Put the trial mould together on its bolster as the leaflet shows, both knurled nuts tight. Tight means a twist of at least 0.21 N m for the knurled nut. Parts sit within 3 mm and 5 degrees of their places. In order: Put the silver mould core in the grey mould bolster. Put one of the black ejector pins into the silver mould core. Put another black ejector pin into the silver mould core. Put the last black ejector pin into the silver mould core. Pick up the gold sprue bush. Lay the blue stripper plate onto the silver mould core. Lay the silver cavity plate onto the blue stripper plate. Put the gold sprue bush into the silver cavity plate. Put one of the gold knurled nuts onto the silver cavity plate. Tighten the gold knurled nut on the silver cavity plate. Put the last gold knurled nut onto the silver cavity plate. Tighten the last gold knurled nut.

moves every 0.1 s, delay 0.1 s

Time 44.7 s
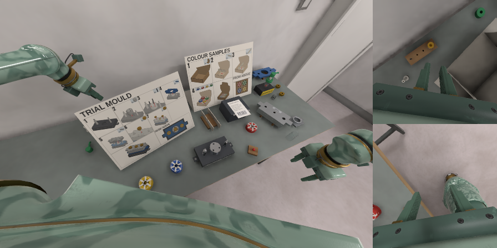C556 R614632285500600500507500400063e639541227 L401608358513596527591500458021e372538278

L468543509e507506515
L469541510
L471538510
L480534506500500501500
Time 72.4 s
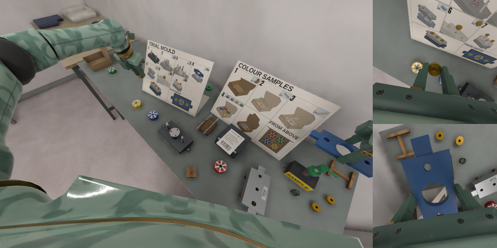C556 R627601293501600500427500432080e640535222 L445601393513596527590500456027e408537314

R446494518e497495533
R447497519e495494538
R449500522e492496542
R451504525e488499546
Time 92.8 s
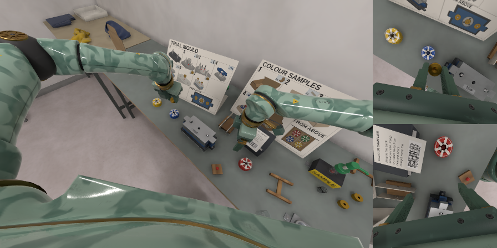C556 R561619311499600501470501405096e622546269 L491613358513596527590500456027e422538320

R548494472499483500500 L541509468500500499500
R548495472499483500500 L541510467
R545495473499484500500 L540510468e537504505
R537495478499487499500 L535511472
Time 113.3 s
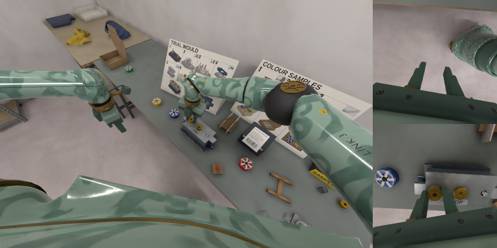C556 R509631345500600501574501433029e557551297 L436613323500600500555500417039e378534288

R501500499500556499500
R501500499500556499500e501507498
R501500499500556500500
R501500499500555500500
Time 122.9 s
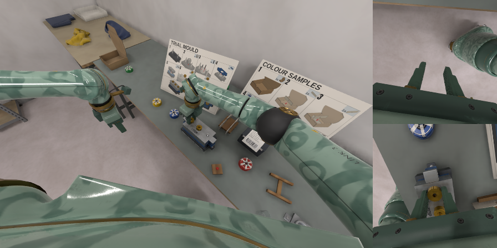C556 R509633345499600500578500562028e558566292 L436613323500600500555500417039e378534288

hold
R500498499500500500500
R500498499500500500510
hold
hold
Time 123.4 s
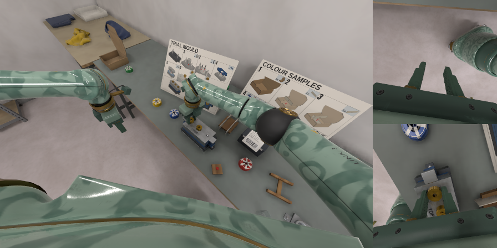C556 R509632345499600501579500561038e558566292 L436613323500600500555500417039e378534288

hold
R501500500500496500500
R500500500500477500500
R500499499500457500500
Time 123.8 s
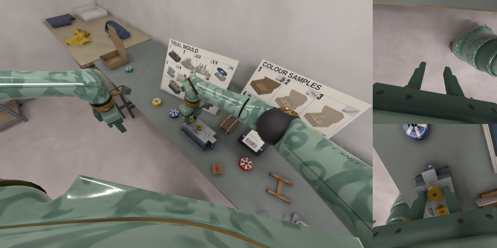C556 R509632345499600500575500566038e558566292 L436613323500600500555500417039e378534288

R500499499500448500500
R501499500500447500500
R500499500499446500500
R500499500500446500500
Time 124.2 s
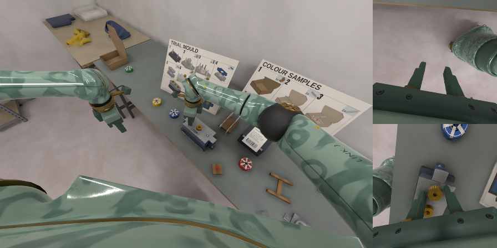C556 R509632345500600500508500600038e558562294 L436613323500600500555500417039e378534288

R500500499500446500500
R501500499500446501500
R500500499500446501500
R500499500500446500500
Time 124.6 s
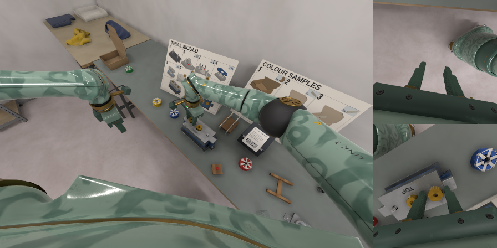C556 R509632345500600499433500574038e558559295 L436613323500600500555500417039e378534288

R500499500500446500500
R500499500500447500500
R500499500500446501500
R500499499500446501500
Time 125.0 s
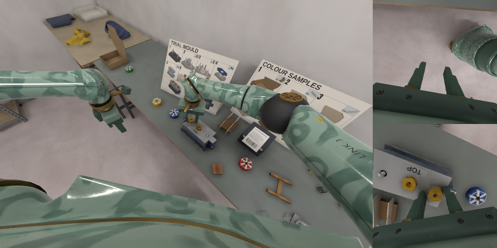C556 R509632345501600500400501503038e558557296 L436613323500600500555500417039e378534288

R501499499500446500500
R501500500500446500500e500499500
R500500500500446500500
R500500499500446501500
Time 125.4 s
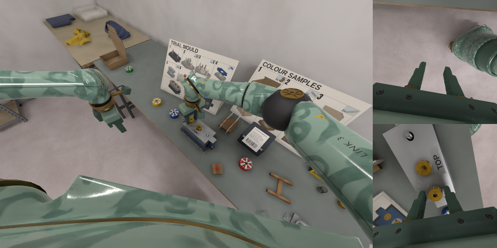C556 R509632345501600500430500429038e558555296 L436613323500600500555500417039e378534288

R500499499500446501500
R500499500500446500500
R500499500500446500500
R500499500500446500500
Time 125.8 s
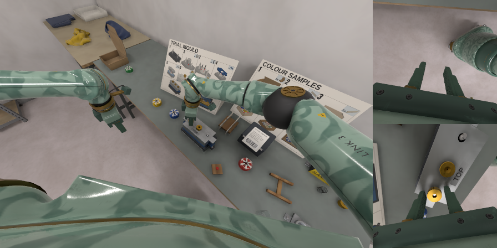C556 R509632345501600501503501400038e557553297 L436613323500600500555500417039e378534288

R500500499500446500500
R500500499500449501500
R500500500500461501500
R500500500499476500500
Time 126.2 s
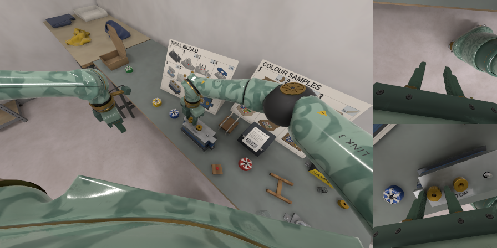C556 R509632345500600501572501430038e558552297 L436613323500600500555500417039e378534288

R500500500500488500500
R500500499500496500500
hold
R500499499500501500462
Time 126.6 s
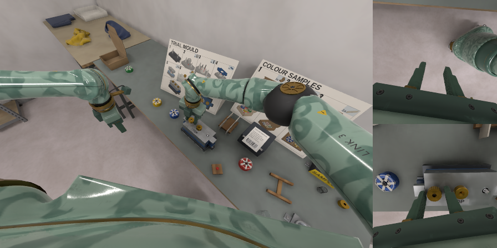C556 R509632345500600501582500443038e557552297 L436613323500600500555500417039e378534288

hold
hold
hold
R501500499500504500500
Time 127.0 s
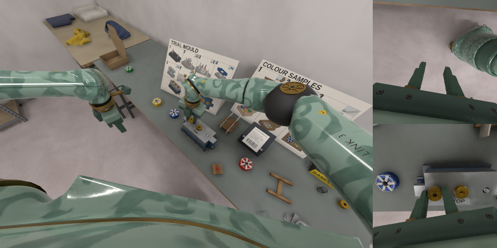C556 R509632345500600501582501443029e557551297 L436613323500600500555500417039e378534288

R501499499500523499500
R501499499500544499500
R501499499500554500500
R502499499500556500500
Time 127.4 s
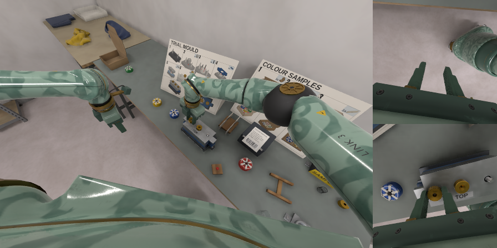C556 R509632345500600501550501413029e557552297 L436613323500600500555500417039e378534287

R502499499499556500500
R502499499499556499500e501507498
R502499499500556499500
R501499499500557499500
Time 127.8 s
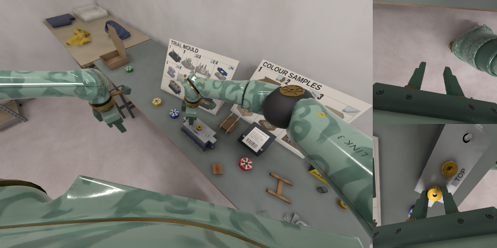C556 R509632345500600500469501405029e558554296 L436613323500600500555500417039e378534287

R501499499500557500500
R501499499500556500500
R501499498499556499500
R501499498499556499500
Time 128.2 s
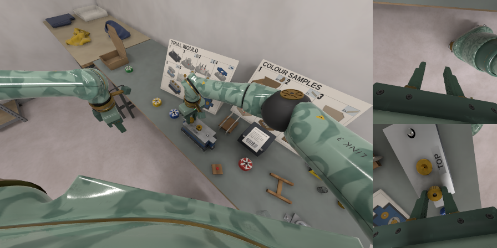C556 R509632345500600500409500459029e558556296 L436613323500600500556500417039e378534287

R501499498500556499500
R501499498500556499500
R501499498500556500500
R501499498499557500500
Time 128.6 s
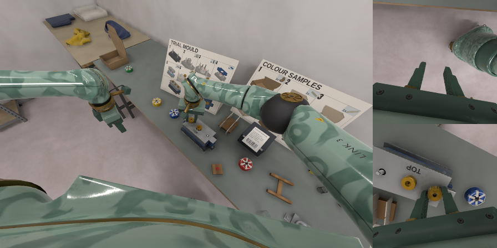C556 R509632345500600500408500540029e558558295 L436613323500600500555500417039e378534287

R501499498499557500500
R500499499499556500500e499509497
R500499499499556499500
R500499499500556499500
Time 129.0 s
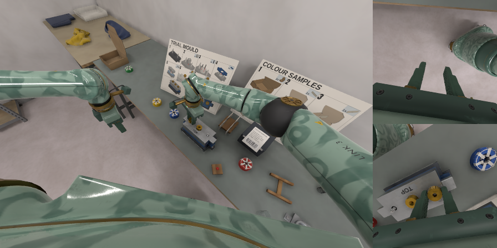C556 R509632345499600500469500595029e558562294 L436613323500600500555500417039e378534287

R500499499500556500500
R500499499500555500500
R500498499500555500500
R500498499500552500500
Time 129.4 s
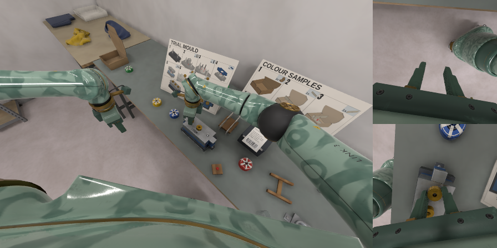C556 R509632345500600500550500587029e558565293 L436613323500600500555500417039e378534287

R500498499500533500500
hold
hold
R500498500500500500500
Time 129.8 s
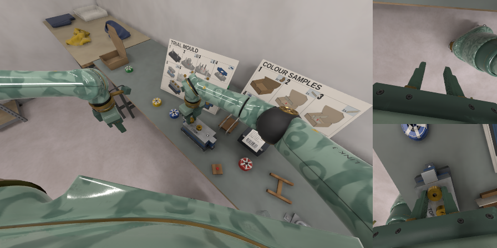C556 R509632345500600500579500561029e558566293 L436613323500600500555500417039e378534288

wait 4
R500498499500500500510
R500498499500500500509
hold
hold
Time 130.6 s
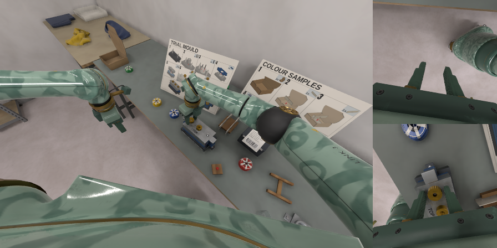C556 R509632345500600500579500561038e558565293 L436613323500600500555500417039e378534288

R501500500500488500500
R501500500500467500500
R500500500500453500500
R500500499500448501500
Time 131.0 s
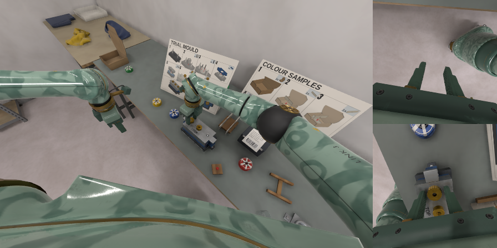C556 R509632345500600500556500583038e558564293 L436613323500600500555500417039e378534288

R500499499500447501500
R500499500500447500500
R500500499500448500500
R500500499500448500500
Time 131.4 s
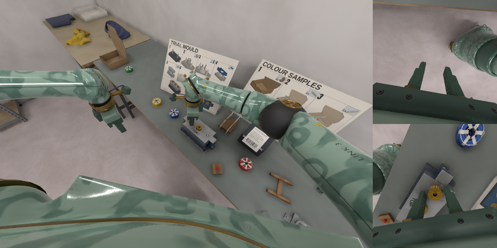C556 R509632345500600500480500598038e558561294 L436613323500600500555500417039e378534288

R501500500500447500500
R500499500500447500500
R500499499500448501500
R500499499500448501500
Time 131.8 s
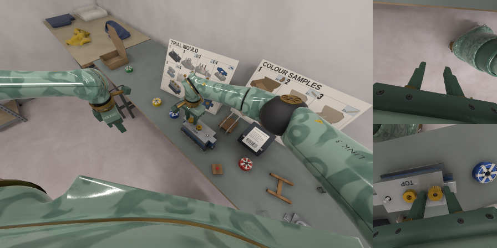C556 R509632345500600499416500555038e558558295 L436613323500600500555500417039e378534288

R501499500500448500500e499498500
R500499500500447500500
R500500500500447500500
R500500500500448501500
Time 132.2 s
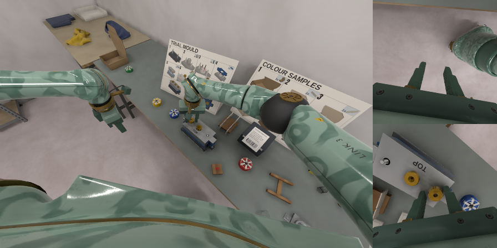C556 R509632345501600500402501479038e557557296 L436613323500600500556500417039e378534288

R500499499500448501500
R500499500500447500500
R500499500500447500500
R500500499500448501500
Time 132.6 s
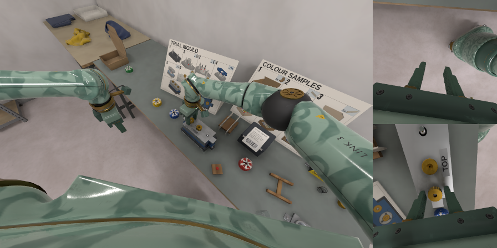C556 R509632345501600500446500416038e557554296 L436613323500600500555500417039e378534288

R501500499500448501500
R500499500500448500500
R500499500500447500500
R500499500500447500500
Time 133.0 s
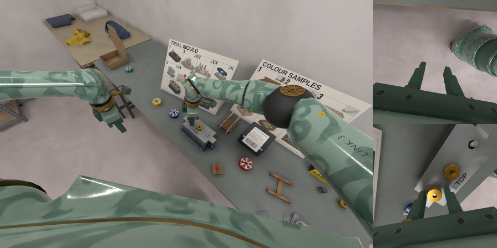C556 R509632345500600501521500402038e557552297 L436613323500600500555500417039e378534288

R500500500500448500500
R500499499500448501500
R500499499500447501500
R500500499500447500500
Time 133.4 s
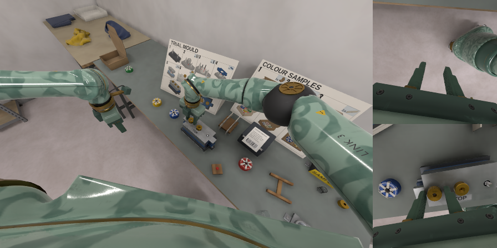C556 R509632345500600501585501447038e557551297 L436613323500600500555500417039e378534288

R500500500500455500500
R500499500500469500500
R500499500500483500500
R500499499500493500500
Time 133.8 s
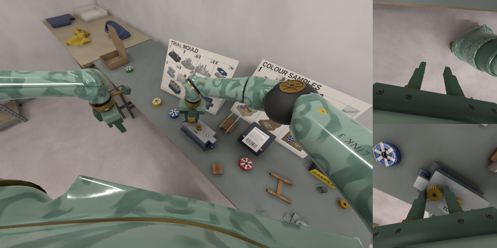C556 R509632345499600501600500502038e557550297 L436613323500600500555500417039e378534288

hold
hold
R500500500500501500462
hold
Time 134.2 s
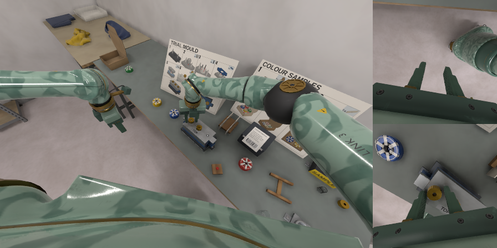C556 R509632345500600501600500505036e557550297 L436613323500600500555500417039e378534288

hold
hold
R501500500500511500500
R501500500500532500500
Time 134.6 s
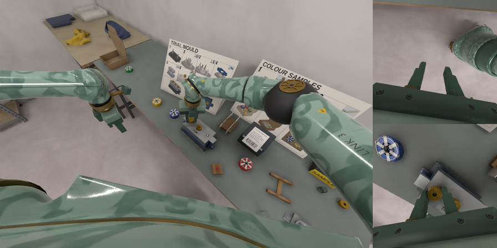C556 R509632345499600501600501498029e557550297 L436613323500600500556500417039e378534288

R501500500500548499500e501506499
R501500500500552499500
R501500500500552500500
R501500500500552500500
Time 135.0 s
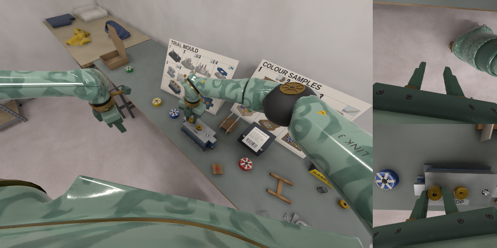C556 R509632345500600501573501431029e557552297 L436613323500600500555500417039e378534288

R502500499500553500500
R502500499500553500500
R502500499499552499500
R502500499499552499500
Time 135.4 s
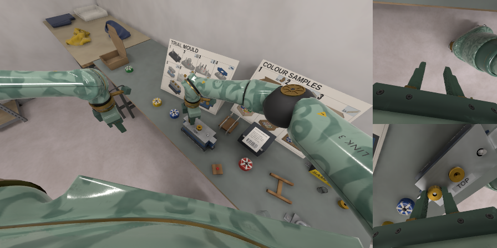C556 R509632345500600501503501400029e557553296 L436613323500600500555500417039e378534288

R502500499500553499500
R502500499500553499500
R502500499500552499500
R502499498500552499500
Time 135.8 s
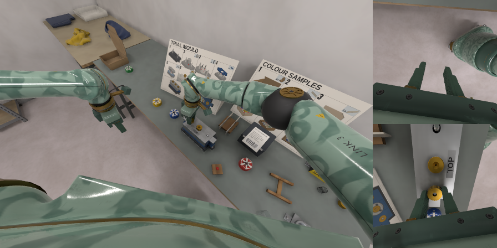C556 R509632345500600500431500428029e557555296 L436613323500600500555500417039e378534287

R502499498500553499500
R501499498499553500500
R501499498499552500500
R501499498499552499500e500508497
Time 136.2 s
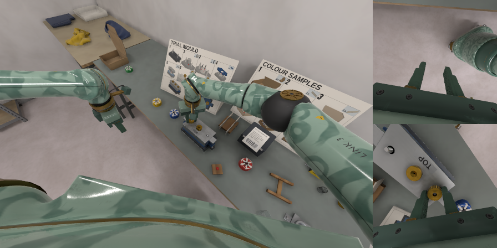C556 R509632345500600500400500498029e558556296 L436613323500600500555500417039e378534287

R501499498499553499500
R501499498500553500500
R501499498500552500500
R500499498499552500500
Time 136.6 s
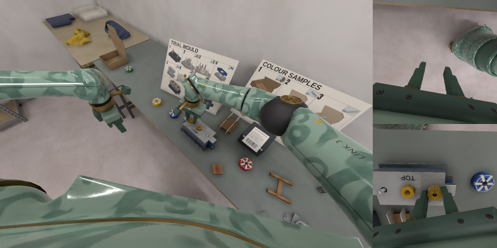C556 R509632345500600500428500569029e559560295 L436613323500600500555500417039e378534287

R500499498499552500500
R500499499500553499500
R501499499500541499500
R501499499499521500500
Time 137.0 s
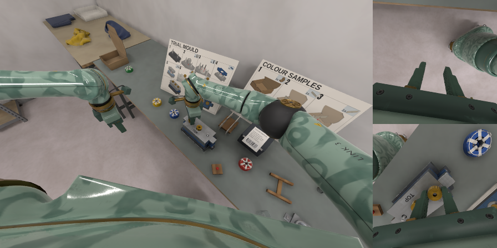C556 R509632345500600500491500600029e559562294 L436613323500600500555500417039e378534288

hold
hold
R500499499500515499500
R500499499500527499500
